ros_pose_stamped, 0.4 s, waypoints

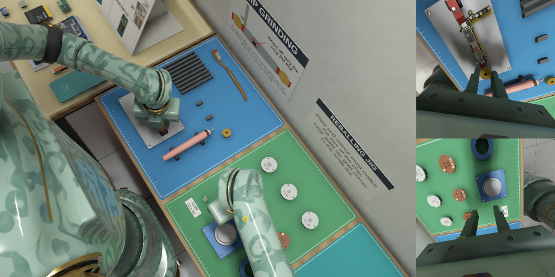R 348 -189 118, 1 0 -100, -100 0 -1, 34. L 332 120 49, -1 0 -100, 80 -60 -1, 25. Base. Camera 189 -283 990, 23 29 -93, 84 -55 3
right_pose: {position: {x: 0.3484, y: -0.1895, z: 0.1175}, orientation: {x: -0.706, y: 0.708, z: -0.004, w: 0.002}}
right_gripper: {position: 0.0342}
left_pose: {position: {x: 0.3317, y: 0.1204, z: 0.0486}, orientation: {x: -0.894, y: -0.448, z: 0.002, w: 0.003}}
left_gripper: {position: 0.0249}
base: {forward: 0.0000, left: 0.0000, turn_left: 0.000}

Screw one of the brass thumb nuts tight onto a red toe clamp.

right_pose: {position: {x: 0.3485, y: -0.1894, z: 0.1174}, orientation: {x: -0.706, y: 0.708, z: -0.004, w: 0.002}}
left_pose: {position: {x: 0.3320, y: 0.1203, z: 0.0492}, orientation: {x: -0.936, y: -0.352, z: 0.001, w: 0.003}}
left_gripper: {position: 0.0000}
base: {forward: 0.0000, left: -0.0001, turn_left: 0.000}
